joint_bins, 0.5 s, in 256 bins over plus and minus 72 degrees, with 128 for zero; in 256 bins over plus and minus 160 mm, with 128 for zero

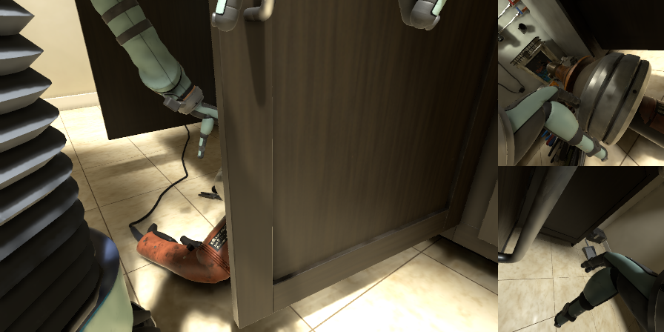R joints 56 9 -65 104 126 125 -147, 438 76 500, 0 0 -100, 100 0 0, 81, tips 13 -10 103, 18 89 104, 3 90 105. L joints -3 37 -13 58 56 14 4, 245 508 236, 8 -8 -99, -86 -51 -3, 81, tips 13 10 103, 17 -85 105, 5 -82 106. Torso joints 24. Camera 438 -109 494, -19 89 -42, 98 20 -3

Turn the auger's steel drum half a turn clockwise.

128 128 128 128 128 128 128 255 128 128 128 128 128 128 128 128 128 128 128 128 128 128 128 128 213 128 128 128 129 126 128 127 122 127 128
